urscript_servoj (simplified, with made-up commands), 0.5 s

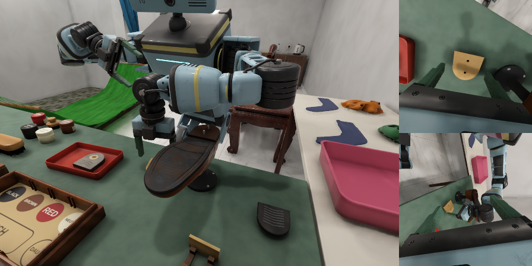R joints 113 52 -66 131 -59 50 -116, 353 -33 279, -14 86 -49, -9 48 87, 110. L joints 120 39 -95 112 88 -85 94, 465 152 61, -1 0 -100, -35 94 0, 93. Torso joints 356. Base. Camera 825 503 400, -77 -43 -47, -50 86 3
right: servoj([1.9791, 0.8996, -1.1574, 2.2823, -1.0226, 0.8704, -2.0212])
right: rq_move(1)
left: servoj([2.0895, 0.6754, -1.6660, 1.9543, 1.5299, -1.4795, 1.6359])
left: rq_move(40)
set_torso([0.356])
set_base([0.000, 0.000, 0.0000])

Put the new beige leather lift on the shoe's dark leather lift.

right: servoj([1.9798, 0.8985, -1.1579, 2.2818, -1.0231, 0.8705, -2.0203])
left: servoj([2.0640, 0.6800, -1.6800, 1.9497, 1.5048, -1.4657, 1.6313])
